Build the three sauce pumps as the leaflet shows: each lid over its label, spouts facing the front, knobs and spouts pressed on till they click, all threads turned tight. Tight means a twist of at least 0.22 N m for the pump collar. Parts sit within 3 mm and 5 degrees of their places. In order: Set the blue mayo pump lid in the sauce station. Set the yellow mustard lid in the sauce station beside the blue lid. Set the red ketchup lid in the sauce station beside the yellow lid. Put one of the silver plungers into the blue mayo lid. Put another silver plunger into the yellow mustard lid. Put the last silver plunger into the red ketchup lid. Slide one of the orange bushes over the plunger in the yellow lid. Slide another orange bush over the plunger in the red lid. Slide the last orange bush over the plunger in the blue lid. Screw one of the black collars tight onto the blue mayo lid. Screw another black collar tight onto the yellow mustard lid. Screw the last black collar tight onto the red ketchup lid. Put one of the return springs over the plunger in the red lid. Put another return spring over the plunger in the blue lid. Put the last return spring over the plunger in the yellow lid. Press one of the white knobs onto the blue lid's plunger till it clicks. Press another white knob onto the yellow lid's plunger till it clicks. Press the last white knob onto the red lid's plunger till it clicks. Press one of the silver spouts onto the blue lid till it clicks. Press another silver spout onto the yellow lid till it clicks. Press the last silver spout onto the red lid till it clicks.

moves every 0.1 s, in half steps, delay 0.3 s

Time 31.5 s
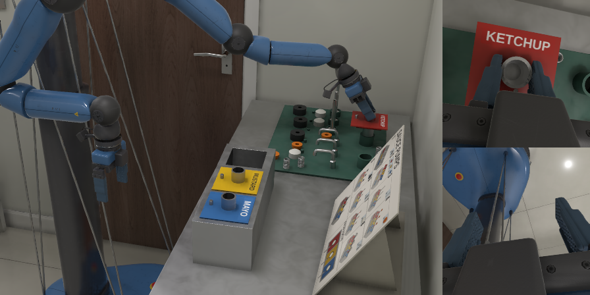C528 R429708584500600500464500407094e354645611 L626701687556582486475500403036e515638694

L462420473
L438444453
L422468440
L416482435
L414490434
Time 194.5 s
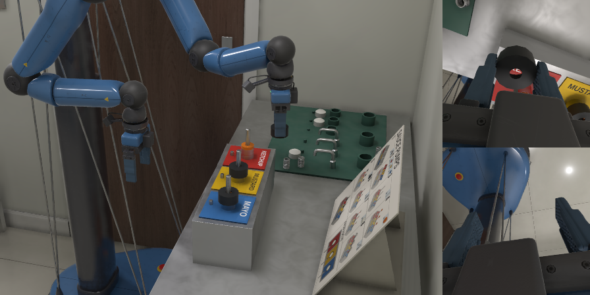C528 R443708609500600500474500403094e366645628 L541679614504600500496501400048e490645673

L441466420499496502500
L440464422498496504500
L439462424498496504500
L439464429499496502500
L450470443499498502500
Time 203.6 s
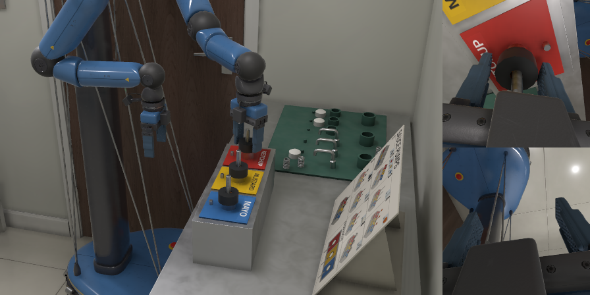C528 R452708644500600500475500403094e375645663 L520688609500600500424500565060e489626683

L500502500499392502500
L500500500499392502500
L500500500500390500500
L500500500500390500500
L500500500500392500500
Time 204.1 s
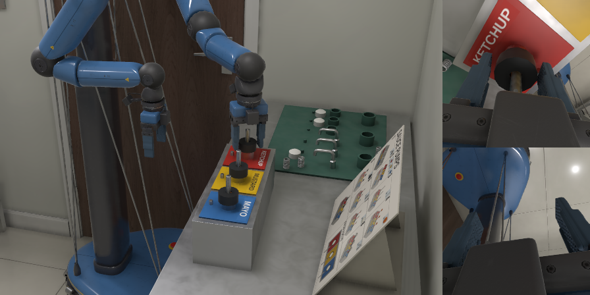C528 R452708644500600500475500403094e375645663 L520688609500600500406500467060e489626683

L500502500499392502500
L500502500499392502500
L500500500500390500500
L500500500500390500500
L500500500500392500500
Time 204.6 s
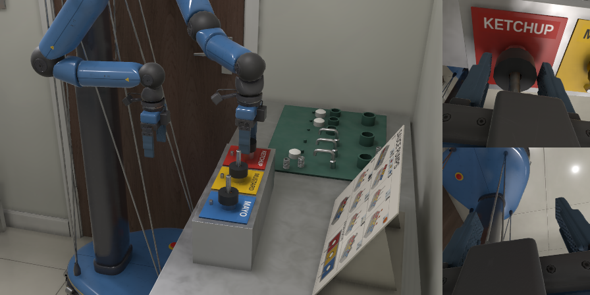C528 R452708644500600500475500403094e375645663 L520689609500600499481499402060e489626683

L499500502500392500500
L500500500500392500500
L500502500499392502500
L500500500499390502500
L500500500500398500500
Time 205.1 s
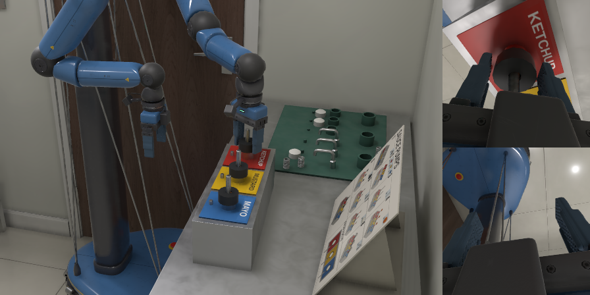C528 R452708644500600500475500403094e375645663 L520689609500600500568500426060e489626683

L500500500500438500500
L500500500500480500500
hold
L500500500500500500460
L499500502500500500460
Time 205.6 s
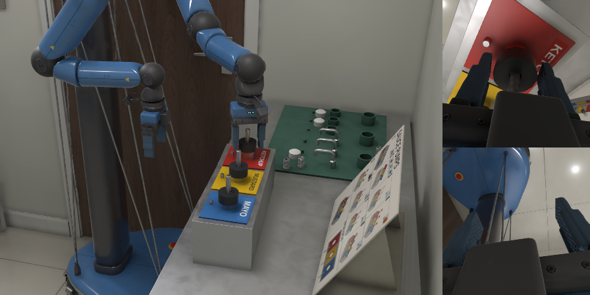C528 R452708644500600500475500403094e375645663 L520689609500600499599500517060e489626683

L499500502500500500460
L500500500
hold
L502498501500500500460
L502498501500508500490
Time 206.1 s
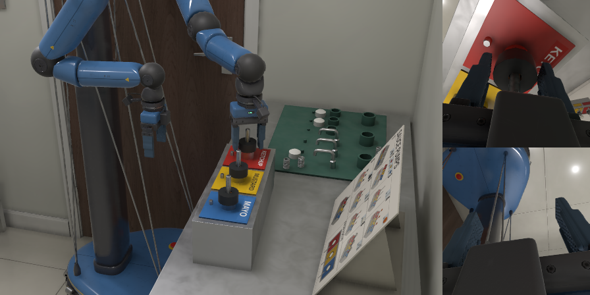C528 R452708644500600500475500403094e375645663 L520689610500600499598500518054e489626683

L502498501500546500490
L500498500500588500490
L500500500500606500500
L502500501500608500500
L502498501500608500500
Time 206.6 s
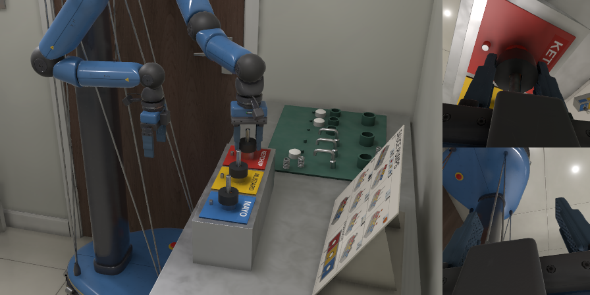C528 R452708644500600500475500403094e375645663 L520689609500600499600500494048e489626683

L502498501500608500500
L503500499498610499500
L503500499498610499500
L503498499498608499500
L503498499498608499500
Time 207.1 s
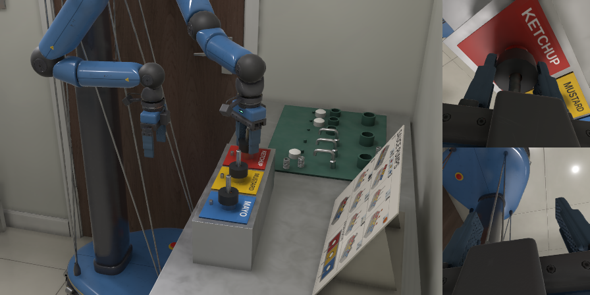C528 R452708644500600500475500403094e375645663 L520690610499600500555500416048e489626683

L503500499498610499500
L503500499498610499500
L503500499498608499500
L503500499498608499500
L501500498498610499500
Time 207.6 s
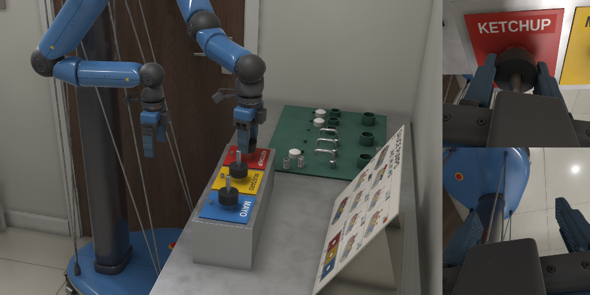C528 R452708644500600500475500403094e375645663 L520690610499600500446500416048e489626683

L501500498498610499500
L501500498500610500500
L501500498500608500500
L501498498497608501500
L501498498497608501500
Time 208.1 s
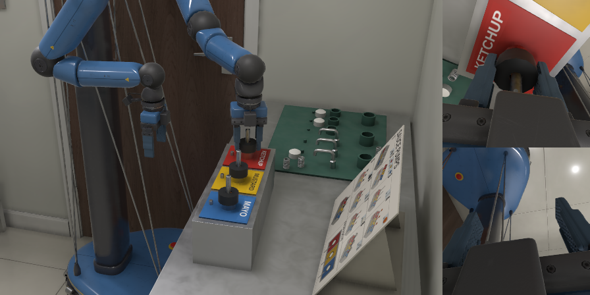C528 R452708644500600500475500403094e375645663 L520690610500600500400500504048e489626683

L501500498500610500500
L501500498500610500500
L500500500499610502500
L500500500500608500500
L500500500500608500500
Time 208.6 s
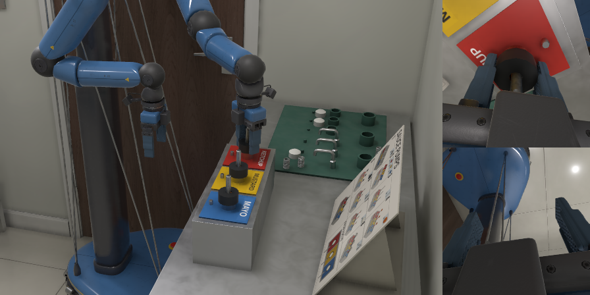C528 R452708644500600500475500403094e375645663 L520690610500600500453500588048e489625683

L500500500500608500500
L500500500500608500500
L500500500500602500500
L500498500500564500500
L500498500500522500500
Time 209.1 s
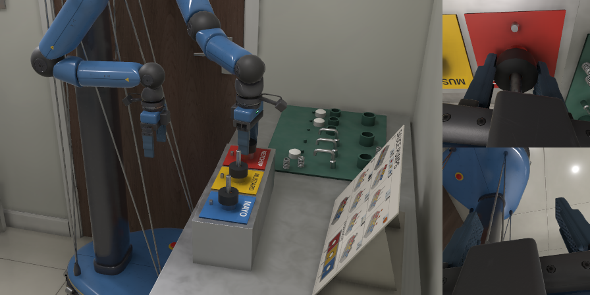C528 R452708644500600500475500403094e375645663 L520690609500600500552500585048e489626683

hold
hold
L502498501500500500512
L502498501500492500500
L502498501500454500500
L500498500500412500500
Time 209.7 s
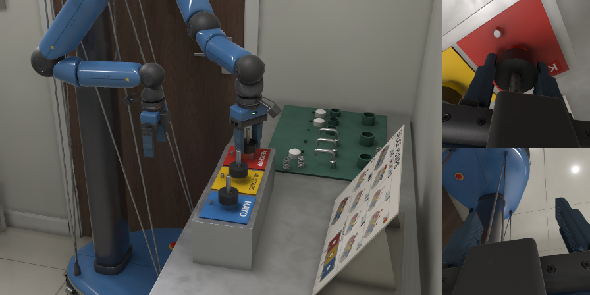C528 R452708644500600500475500403094e375645663 L520690609500600499581500559048e489626683

L500498500500394500500
L499500502502392501500
L499500502502392501500
L500500500500392500500
L500500500500390500500
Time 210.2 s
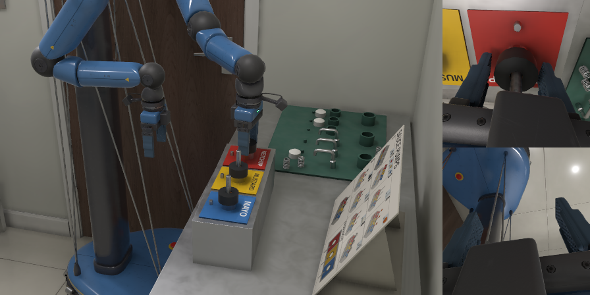C528 R452708644500600500475500403094e375645663 L520690609500600499528500596060e489626683

L500500500500390500500
L500498500500392500500
L499498502502392501500
L499498502502390501500
L500500500500390500500
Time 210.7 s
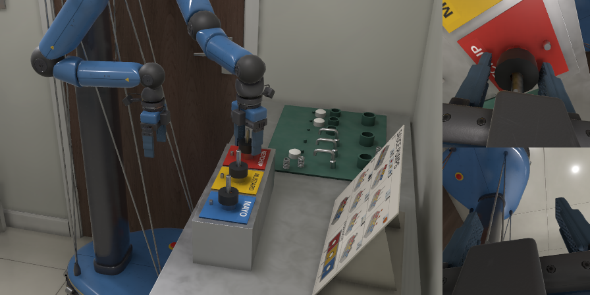C528 R452708644500600500475500403094e375645663 L520690609500600500431500572060e489626683

L500500500500392500500
L500500500500392500500
L500498500500392500500
L500498500500392500500
L500500500500390500500
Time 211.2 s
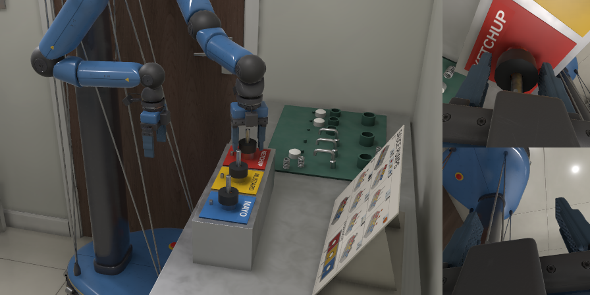C528 R452708644500600500475500403094e375645663 L520690610500600500403500477060e489625683

L500500500500390500500
L499500502502392501500
L500498500500392500500
L500498500500392500500
L500500500500392500500
